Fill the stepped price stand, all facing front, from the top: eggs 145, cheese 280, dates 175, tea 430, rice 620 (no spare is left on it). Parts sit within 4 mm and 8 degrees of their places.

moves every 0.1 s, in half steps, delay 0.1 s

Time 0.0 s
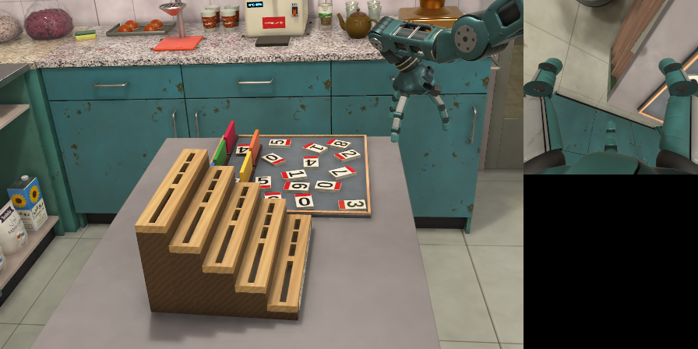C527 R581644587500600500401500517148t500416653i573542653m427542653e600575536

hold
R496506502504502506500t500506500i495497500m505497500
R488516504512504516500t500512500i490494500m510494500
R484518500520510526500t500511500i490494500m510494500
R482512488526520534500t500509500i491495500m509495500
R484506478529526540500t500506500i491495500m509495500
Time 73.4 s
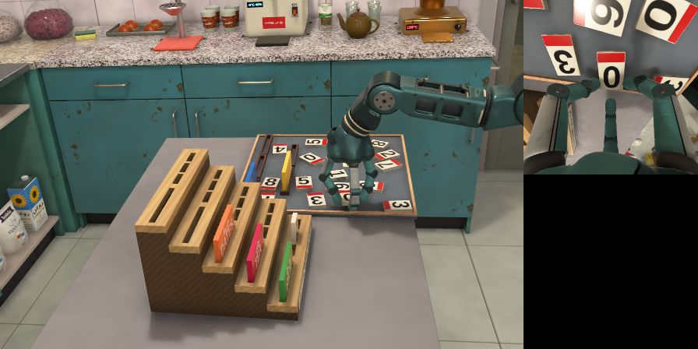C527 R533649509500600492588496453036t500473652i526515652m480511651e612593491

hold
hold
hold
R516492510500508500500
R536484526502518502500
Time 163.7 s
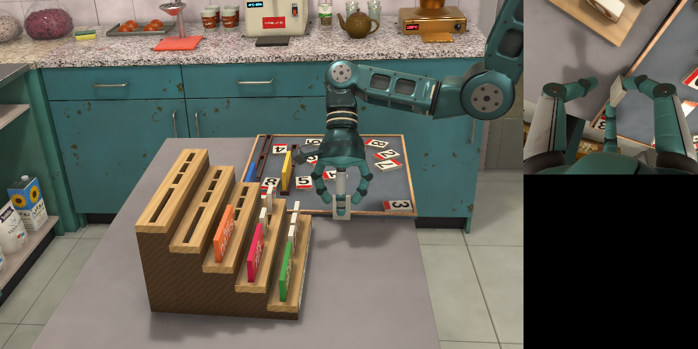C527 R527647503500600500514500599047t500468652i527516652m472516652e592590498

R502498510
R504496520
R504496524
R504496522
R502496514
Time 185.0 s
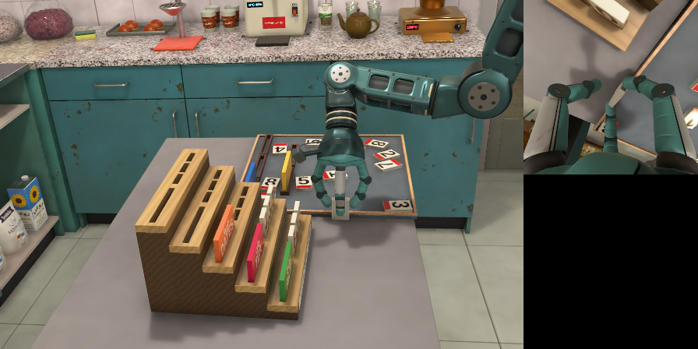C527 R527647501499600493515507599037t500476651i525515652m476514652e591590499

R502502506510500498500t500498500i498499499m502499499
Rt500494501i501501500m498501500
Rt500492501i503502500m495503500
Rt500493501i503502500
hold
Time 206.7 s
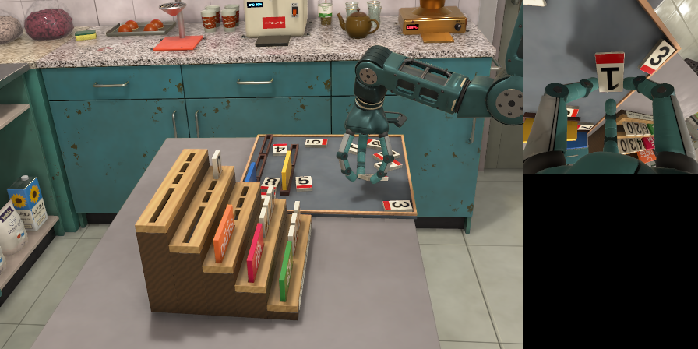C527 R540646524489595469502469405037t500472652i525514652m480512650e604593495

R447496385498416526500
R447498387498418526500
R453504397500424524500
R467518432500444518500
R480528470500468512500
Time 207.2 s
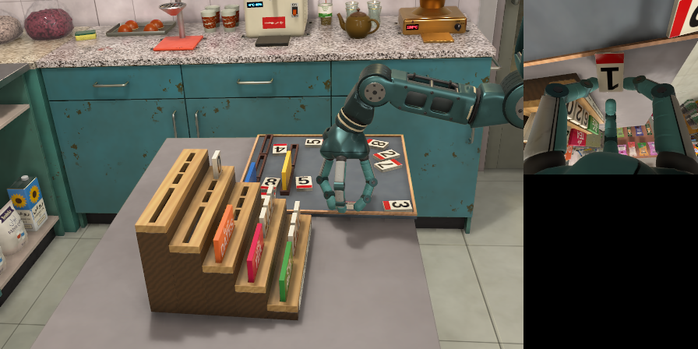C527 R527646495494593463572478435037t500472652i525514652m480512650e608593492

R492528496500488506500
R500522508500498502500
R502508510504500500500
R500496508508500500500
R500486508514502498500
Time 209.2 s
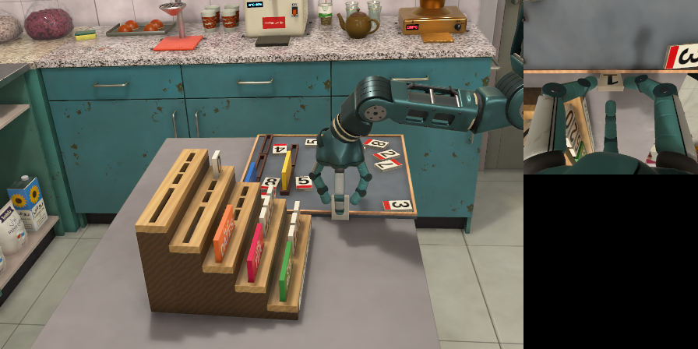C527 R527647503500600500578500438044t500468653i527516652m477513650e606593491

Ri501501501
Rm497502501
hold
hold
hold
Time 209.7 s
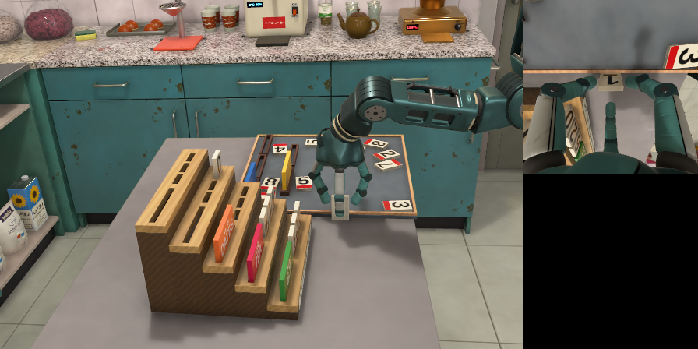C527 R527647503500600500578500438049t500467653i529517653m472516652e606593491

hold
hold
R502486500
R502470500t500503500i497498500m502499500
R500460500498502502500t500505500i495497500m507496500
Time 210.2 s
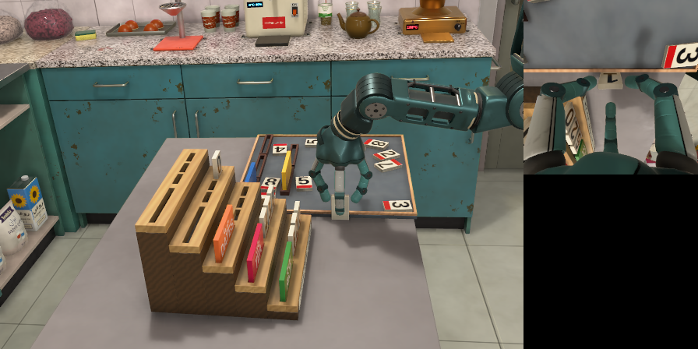C527 R527645503500600500578500438049t500467653i529517653m472516652e607593491

R498454502494510504500t500505500i495497500m504498500
R498460506476530508500t500505500i495497500m504498500
R496470508458552513500t500505500i495497500m504498500
R498482508446568515500t500502499i496498498m503498499
R500492508442574513500t500504498i494497497m506497498
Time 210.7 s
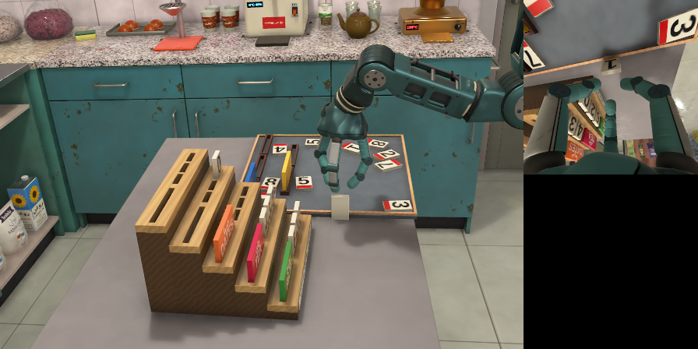C527 R526635503488597479558489419033t500475652i521512653m478513652e606593491

R500496506442576511500t500501500i498499500m501500500
R500496504444576509500t500503499i496498499m503498499
R500494502446580507500t500502500
R500494500448580503500t500500501i502501501m499500501
R500494500448580501500t500500501i500500501m501500500
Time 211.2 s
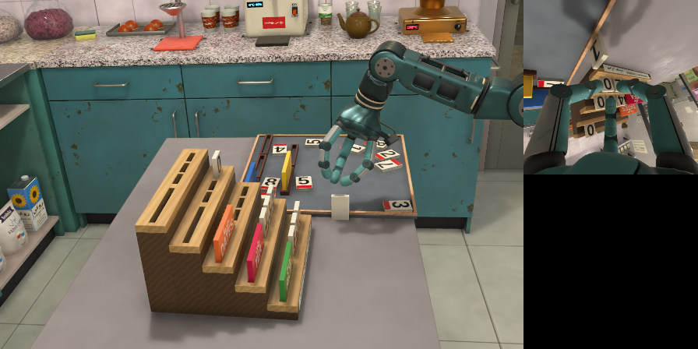C527 R525633504452574453496444417024t500478651i516509651m482510651e611593491

R500494500448582497500t500499501i504502502m498501502
R498494498448582493500m499501501
R498496496450582489500t500499500
R498500498452582485500
R498504498452582481500
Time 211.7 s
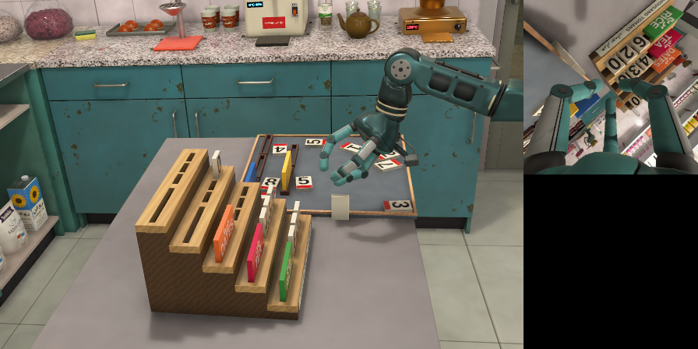C527 R524631503424558472447419477029t500477652i520511653m480511653e617593488

R496506500454582477500
R498510504454580471500
R498512506456580467500
R500510508460580465500
R500508508460578461500
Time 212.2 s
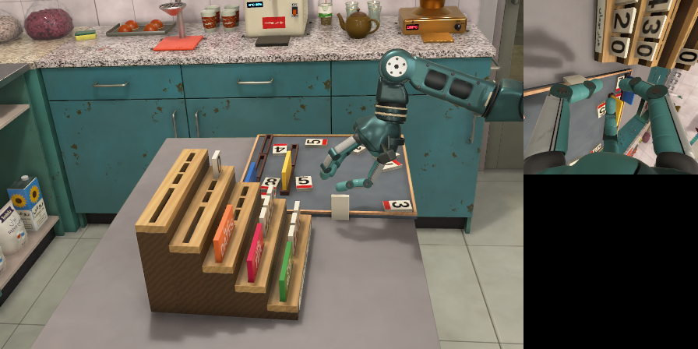C527 R524634505431572504441441555030t500477652i520512653m480511653e615593490

R502506508461578457500
R502502508463578454500
R502500508465576452500
R504502508467574450500
R506508508469568452500
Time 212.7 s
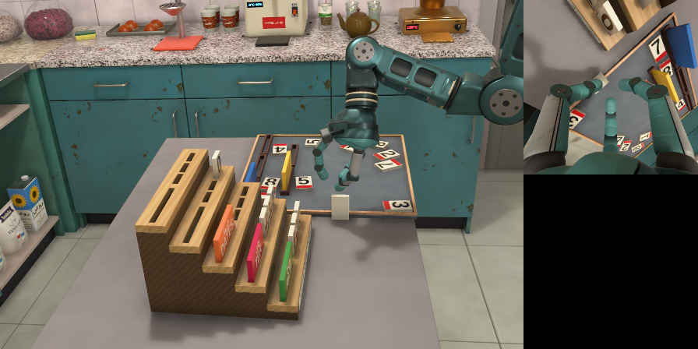C527 R525635507475596510485486598030t500477652i520512653m480511653e600592495

R508520504478546464500
R506530502488526480500
R504522500496512492500
hold
hold
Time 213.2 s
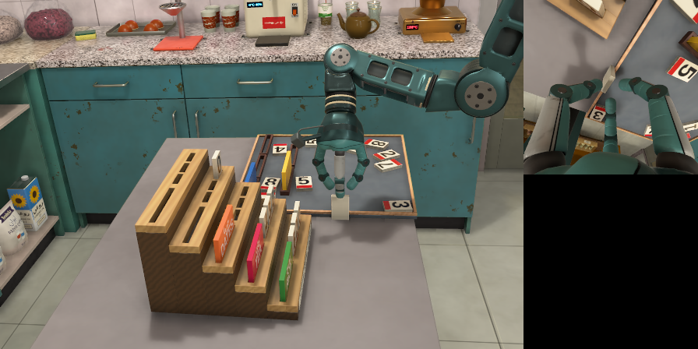C527 R527640507500600500515500599030t500477652i520512653m480511653e591590500

hold
R500508500
R498514500t500502500i497498500m503499500
R498516500i497498499m503498499
R498516502t500505498i492496497m507496497
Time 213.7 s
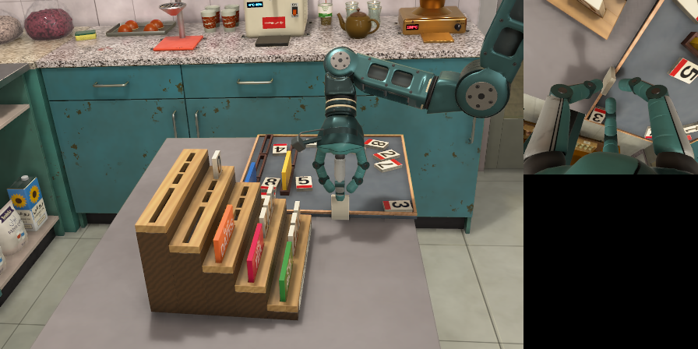C527 R527642507500600500514500599027t500478652i519511653m481511653e591590499

R498516502t500501500i499499500m501500500
R498514500t500502499i497498499m503498499
R500508500t500499501i501500501m499501501
Rt500503501i497498501m502499501
R500500500m502499501
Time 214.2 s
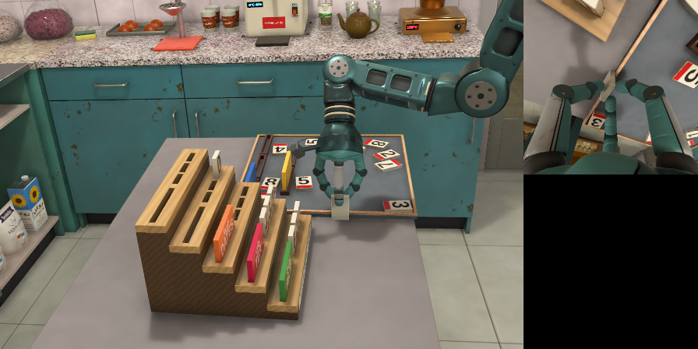C527 R527646507500600500514500599020t500480652i515509652m485509651e591590500

Rt500504500i496498500m503498500
Rt500505500i495497500m504498500
Rt500503500m504498500
Rt500499500i500500499m504498500
Rt500504498i496498497m503498498
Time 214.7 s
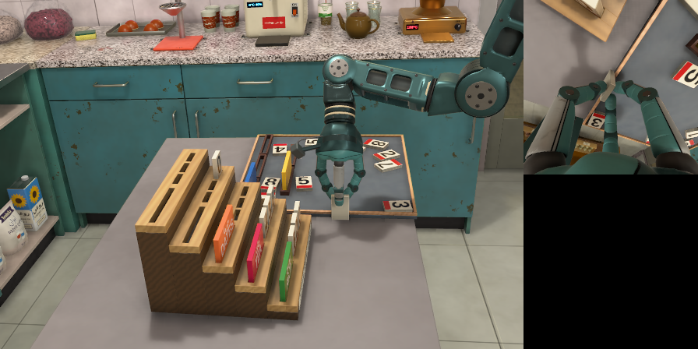C527 R527646507500600500514500599012t500484653i511506653m488507653e591590500

Rt500508496i492495495m506497496
Rt500512495i489493494m508495494
Rt500511495i491494495
R500498500t500510496i493495496m506496497
R500486500i494495496m505496497
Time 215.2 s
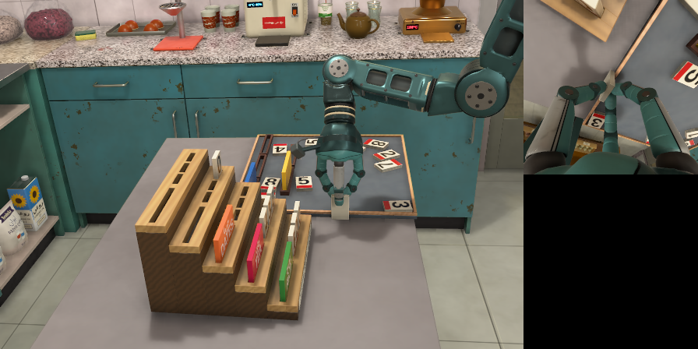C527 R527646507500600500514500599007t500484653i508505651m492505650e591590500

R500472500500498500500t500510495i494495496m504496497
R496460500502492504500i494495496m504496497
R492452498508482514500t500511495i494495497m504496498
R484458492518462530500i495494497m503496498
R478468486525444542500i495494497m503496498
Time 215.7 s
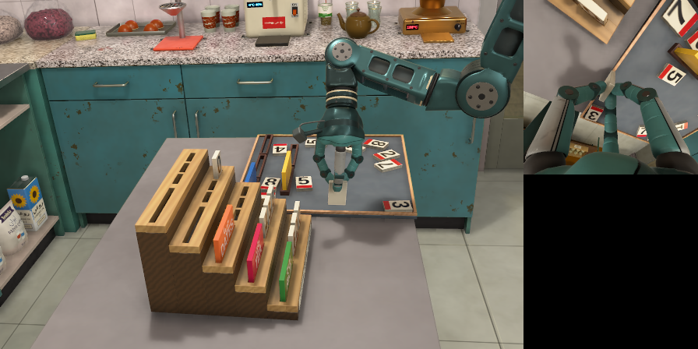C527 R525636507491600504504496600007t500484653i508505651m492505650e591590499

R476476482527434548500i495494496m503496498
R476480484529428548500i495494497m503495498
R476480484533426546500i495493497m503495498
R474478482533426544500i496493497m503495498
R474480480533426540500i496493496m502495498
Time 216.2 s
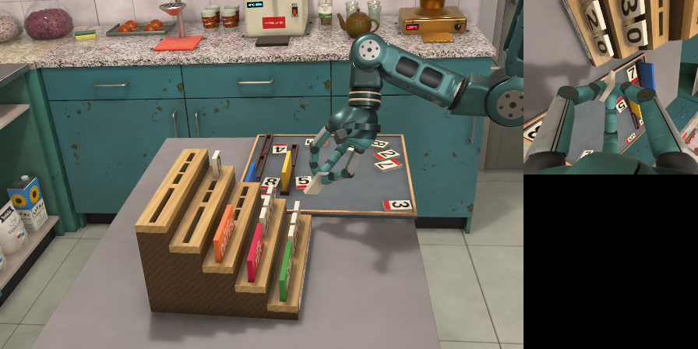C527 R517629503444582509453459578007t500484653i508504652m492505651e601592494

R474480478534424538500i496493496m502495498
R474478476536422536500i496493497m502495498
R474476476538422534500i496493497m502495498
R474476476538420530500t500512494i497493497m501495498
R472478476538420526500i497493496m501495498
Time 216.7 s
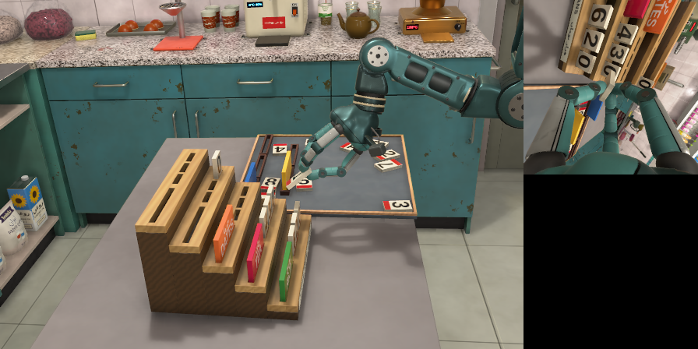C527 R510623496422559481438423514007t500484653i508504651m492505651e606593492

R466482478540422525500i497492496m501495498
R462486478542422523500i497492497m501494498
R460488477544420521500i497493497m501494498
R460488477546420519500i497493497m501494498
R462486478546422515500i497493497m500494499
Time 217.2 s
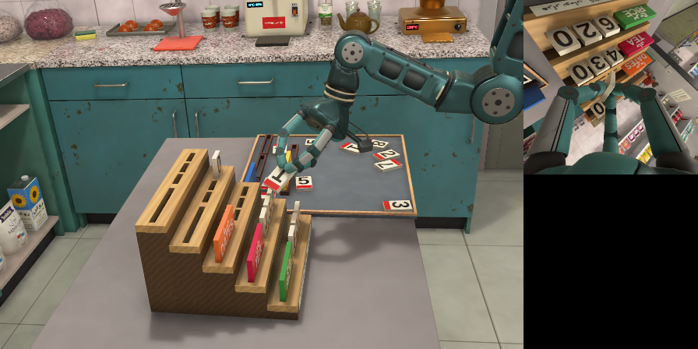C527 R500618489437558448473421445007t500484653i508505651m492505650e595591495

R462486480548424513500i497493497m500494499
R462486478550424513500i497493497m500494499
R462484476550424511500i497493497m501494498
R462484476552424509500i497493497m501494498
R462488474554426507500i497493497m500494498
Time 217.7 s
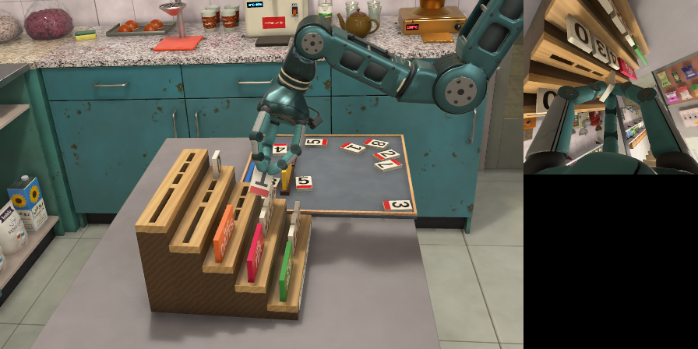C527 R490615483471579445534455417007t500484653i508505651m492505650e577585494

R464490474556428505500i497493497m500494499
R466490472556428503500i497493497m500494499
R468490472558428503500i497493497m500494499
R470492472558430503500i497493497m501494498
R472502474558434503500i497493497m501494498
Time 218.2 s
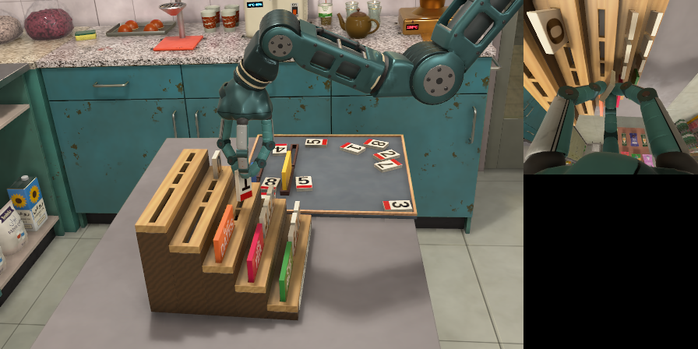C527 R481613476495599484585496448007t500484653i508505651m491505651e562576485

R478512478552440503500i497493497m501494498
R488524484534460502500i497493497m500494499
R496532494516480502500i497493497m500494499
R500524500i497493497m500494499
Ri497493497m501494498
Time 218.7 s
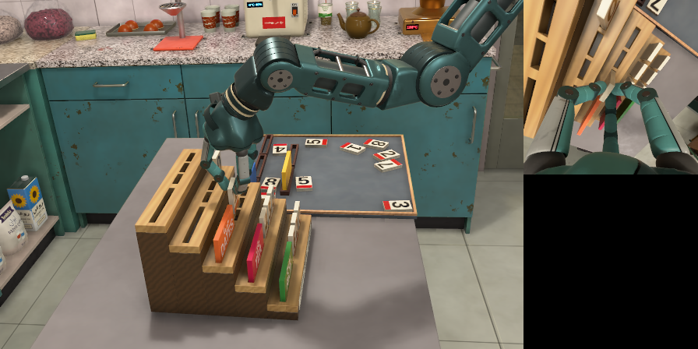C527 R477618472494599516599508486007t500484653i508505651m491505651e561574477

Ri497493497m501494498
Ri497493497m501494498
Ri497493497m500494498
Ri497493497m500494499
Ri497493497m500494499
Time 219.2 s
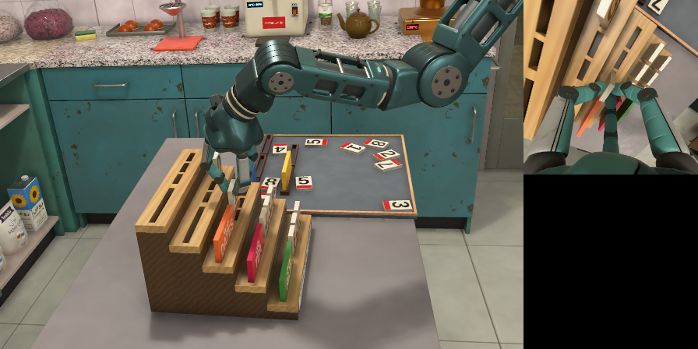C527 R477618472494599515599508485007t500484653i508505651m492505650e561575477

Ri497493497m500494499
Ri497493497m501494498
R502504500498500500500i497493497m501494498
R502508502i497493497m501494498
R500510502i497493497m500494499
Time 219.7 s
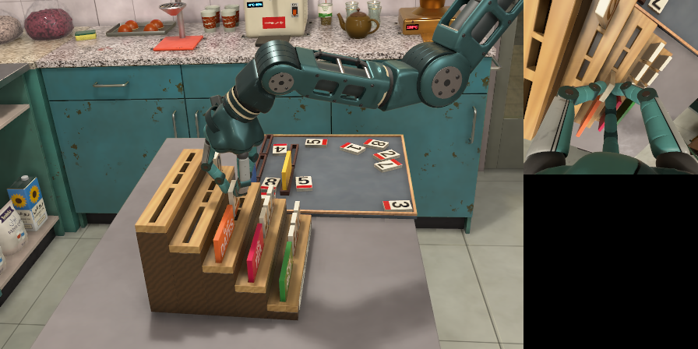C527 R477619473494599514599508485007t500484653i508505651m492505650e561575477

R500508500i497493497m500494499
R500506496i497493497m500494499
R500504494i497493497m501494498
R500504496i497493497m500494498
R498504498498500502500i497493497m501494498
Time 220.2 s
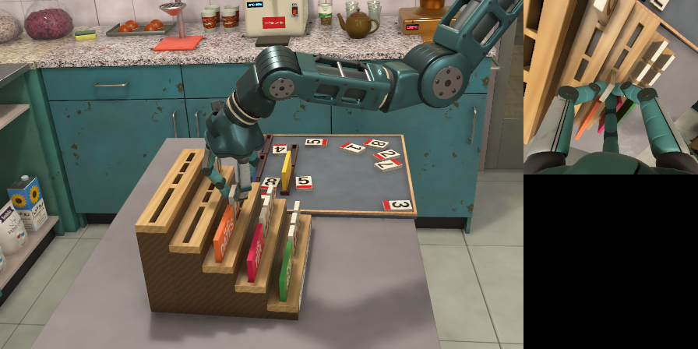C527 R477621472494599514599508485007t500484653i508505651m492505650e562575477

R500506502492500502500i497493498m500494499
R500508506488500502500i497493497m500494499
R500508508488500502500i497493497m500494499
R500508508488500502500i497493497m501494498
R502510508488500502500i497493497m501494498
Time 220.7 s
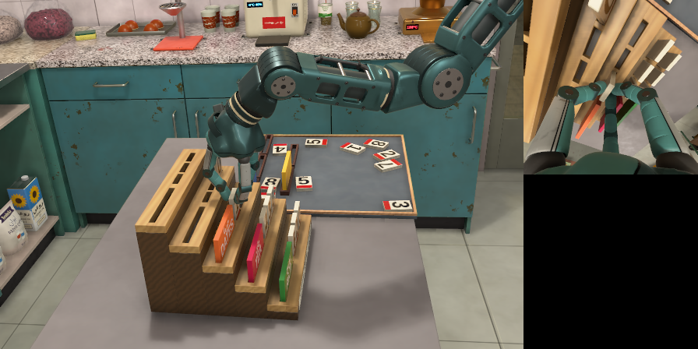C527 R477623473493600506598508484007t500484653i508505651m491505650e563576480

R502508506490500502500i497493497m500494498
R500504504494500502500i497493497m500494499
Ri497493497m500494499
Ri497493497m500494499
Ri497493498m500494499
Ri497493498m500494499
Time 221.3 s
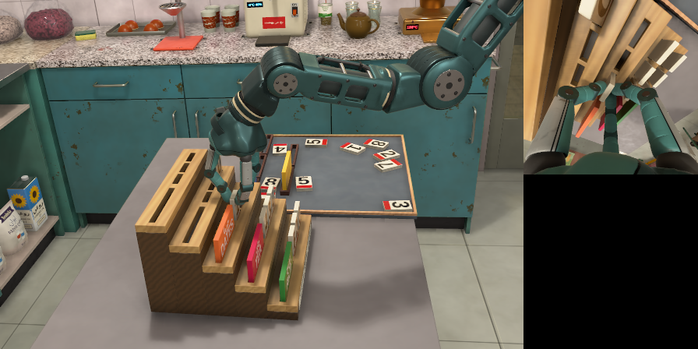C527 R478624474491600500598509484007t500484653i508505651m491505650e564578482

Ri497493498m500494499
Rt500508496i498495498m500496499
Rt500502499i500499499m500499499
Rt500499500i501500500m499500500
Rt500499500i502501500m498501500
Rt500499499i502501500m498501500
Rt500498499i503502500m497502500
Rt500497499i503502500m497502500
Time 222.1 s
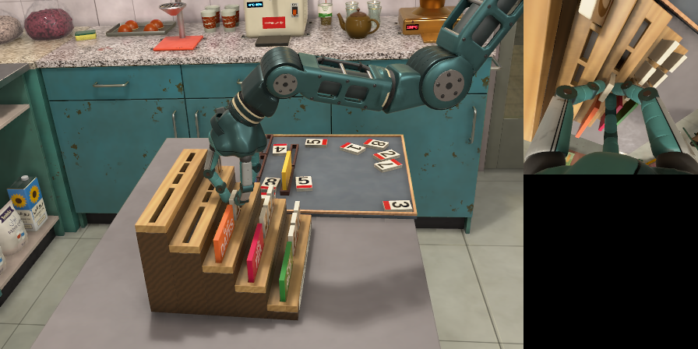C527 R478624474491600500598509484011t500481653i509505651m490506650e564578482

Rt500498500
R500496500t500500501i504502501m497502501
R500484500t500501501i504502501
R500470502498502500500m497502502
R502460506492510500500t500501500i502501501
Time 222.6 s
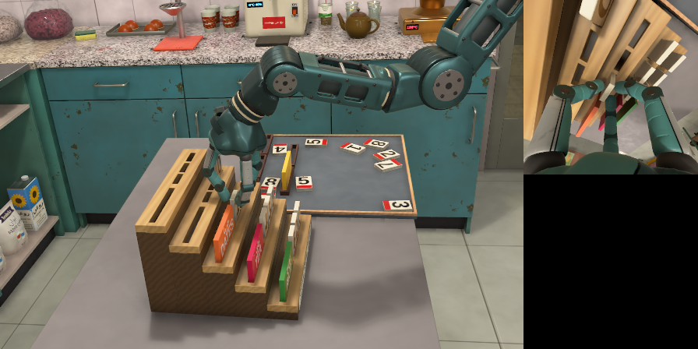C527 R478623474491600500598509484018t500480653i514508652m486508651e564578482

R508462516482522500500t500497499i505503500m495503501
R520478532462540502500t500491499i509505500m491505500
R533498546446558501500t500489500i511506500m489506500
R539512553440566499500
R541518553438570499500
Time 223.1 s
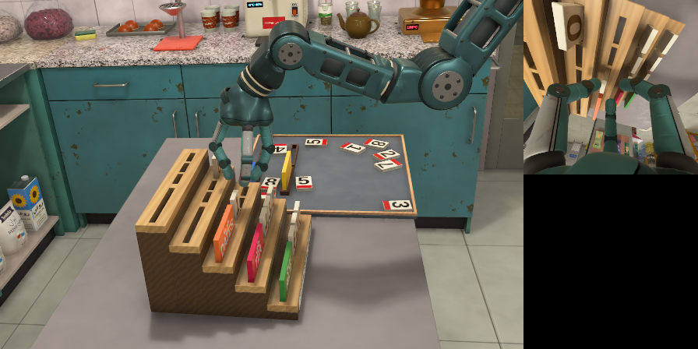C527 R482616479487596476589501454037t500472652i523513652m477513652e568580488

R543520551440572499500
R545520549440572499500
R545520549440572499500
R547520549442572499500
R545522547442574499500
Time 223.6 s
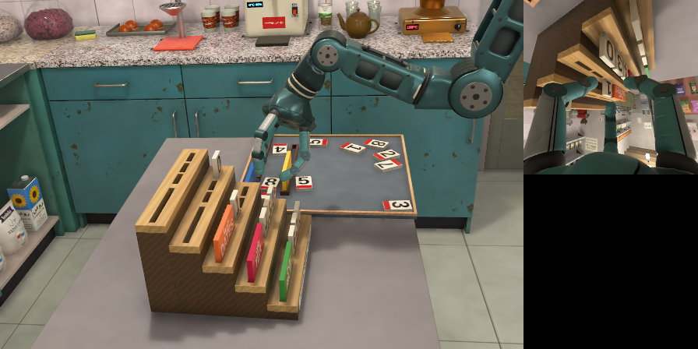C527 R493621493458571444542461418046t500469653i527516652m473516652e587589496

R545524545442574497500
R543524543444574497500
R543524543444576497500
R543524541444576495500
R541522541444576495500
